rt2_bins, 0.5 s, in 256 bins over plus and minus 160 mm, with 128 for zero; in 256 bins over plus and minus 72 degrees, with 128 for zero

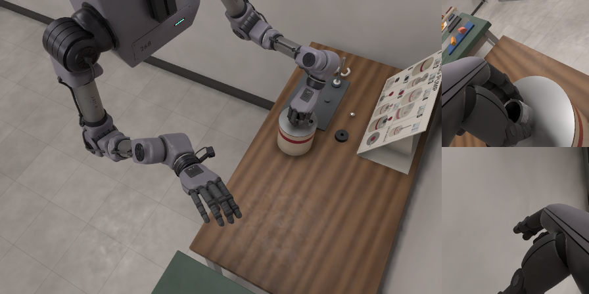R 524 -238 465, 83 -30 -46, 49 0 87, 96, tips 15 -12 123, 26 105 124, 5 106 125, -16 106 122, -40 102 103. L 371 285 160, 7 0 -100, 0 100 0, 28, tips 16 -26 124, 22 -69 125, 5 -70 125, -12 -42 56, -28 -40 51. Base. Camera 761 -423 1240, -40 34 -85, 72 69 -7

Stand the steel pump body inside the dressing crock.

0 128 128 128 128 128 128 0 128 128 128 128 128 128 128 128 128 128 128 128 128 128 128 129 128 123 128 128 128 227 123 166 149 130 109 136 128 108 138 128 128 128 128 128 128 128 128 128
